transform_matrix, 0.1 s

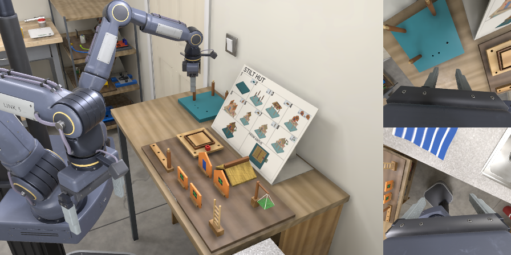R 290 -402 303, 0 0 -100, -50 -87 0, 110. L 434 489 147, 0 1 -100, 1 -100 -1, 42. Base. Camera 511 -907 827, -5 84 -54, 100 6 0
right matrix: 0.865 -0.501 0.001 0.290 -0.501 -0.865 -0.003 -0.402 0.003 0.002 -1.000 0.303; gripper: 0.110
left matrix: 1.000 0.015 0.003 0.434 0.015 -1.000 0.007 0.489 0.003 -0.007 -1.000 0.147; gripper: 0.042
base: 0.000 0.000 0.000

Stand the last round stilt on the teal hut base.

right matrix: 0.865 -0.501 0.002 0.290 -0.501 -0.865 -0.001 -0.402 0.003 0.000 -1.000 0.303
left matrix: 1.000 0.015 0.002 0.431 0.015 -1.000 0.003 0.431 0.002 -0.003 -1.000 0.147
